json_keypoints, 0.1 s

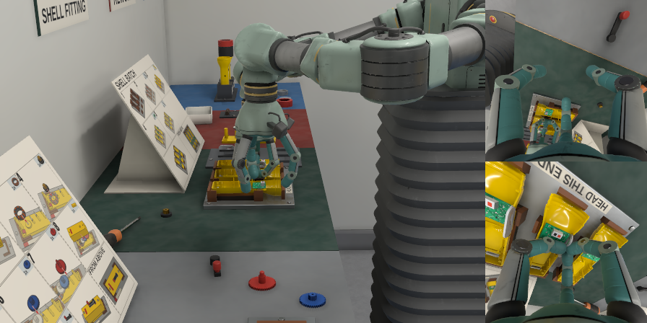R 498 23 39, 1 5 -100, 0 100 5, 0, tips 0 -9 131, 5 6 132, -5 6 132. L 479 287 128, 1 0 -100, 62 78 1, 70, tips 0 44 147, 38 -21 147, -37 -21 147. Base. Camera 457 1389 519, 5 -95 -31, -100 -4 -3
{"right": {"points": [496.9, 17.9, 159.1, 498.0, 13.3, 38.8, 498.0, 33.3, 39.7], "thumb": [0.0, -8.6, 131.5], "index": [5.5, 5.6, 131.5], "middle": [-5.1, 5.6, 131.7]}, "left": {"points": [477.8, 286.6, 248.2, 506.8, 322.2, 128.4, 450.3, 251.5, 127.9], "thumb": [0.0, 43.5, 147.0], "index": [37.7, -21.4, 146.9], "middle": [-37.1, -21.2, 146.7]}, "base": [0.0, 0.0, 0.000]}

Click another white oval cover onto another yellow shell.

{"right": {"points": [497.2, 17.4, 146.3, 497.0, 3.6, 25.5, 496.9, 43.5, 27.5], "thumb": [0.0, 12.0, 113.7], "index": [-18.0, -10.1, 103.1], "middle": [18.7, -10.7, 102.6]}, "left": {"points": [479.6, 286.8, 247.3, 508.3, 322.4, 127.5, 451.9, 251.8, 127.1], "thumb": [0.0, 44.0, 147.0], "index": [37.4, -21.4, 146.9], "middle": [-38.0, -21.1, 147.3]}, "base": [0.1, 0.1, 0.000]}
